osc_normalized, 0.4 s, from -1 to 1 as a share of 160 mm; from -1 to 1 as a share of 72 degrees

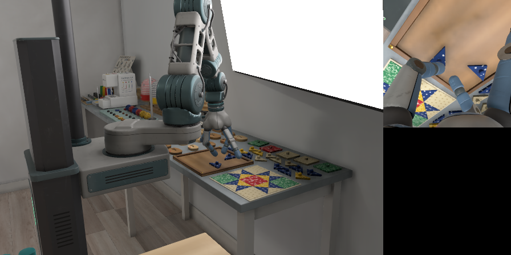R 431 68 63, 7 -1 -100, 100 0 7, 17, tips 0 -18 158, 124 0 138, 0 18 158, -124 0 138. Base. Camera -244 -963 465, 46 85 -24, 87 -48 -3

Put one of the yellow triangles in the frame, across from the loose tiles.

[0.531, 0.252, 0.026, 0.001, 0.054, -0.001, 0.79, 0.000, 0.000, 0.000, 0.000, 0.000, 0.000, 0.000, 0.000, 0.000, 0.000, 0.000, 0.000, 0.000, 0.000, 0.000]
